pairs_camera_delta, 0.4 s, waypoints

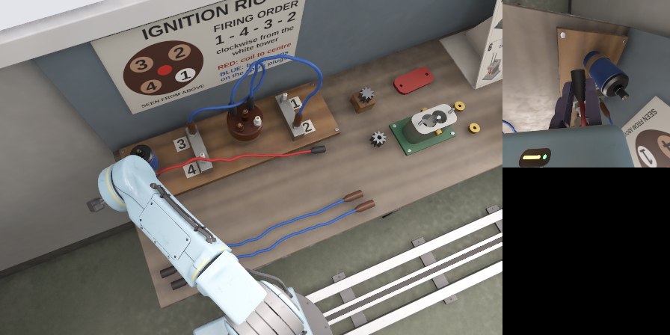R -252 32 845, -19 2 98, -67 -74 -11, 18. Base. Camera 939, 2 -35 -94

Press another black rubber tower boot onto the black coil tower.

position x=-7 y=-32 z=-24 rotation rx=+13.1 ry=+10.0 rz=-14.4 grip=-18
